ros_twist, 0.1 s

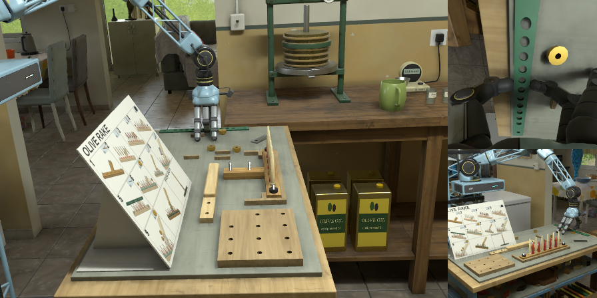R 661 495 15, 1 1 -100, 2 -100 -1, 28, tips 0 -28 158, 30 125 157, 0 24 160, -30 122 159. Base. Camera 835 -1228 565, -7 94 -34, 100 5 -5

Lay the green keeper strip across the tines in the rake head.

twist: {linear: {x: 0.000, y: 0.000, z: 0.000}, angular: {x: 0.00, y: 0.00, z: 0.00}}
gripper: {position: 0.026}
thumb: {thumb_x: 0.000, thumb_y: 0.017, thumb_z: -0.006}
index: {index_x: 0.000, index_y: 0.000, index_z: 0.000}
middle: {middle_x: 0.000, middle_y: 0.016, middle_z: -0.005}
ring: {ring_x: 0.000, ring_y: 0.000, ring_z: 0.000}
cmd_vel: {linear: {x: 0.000, y: 0.000}, angular: {z: 0.00}}
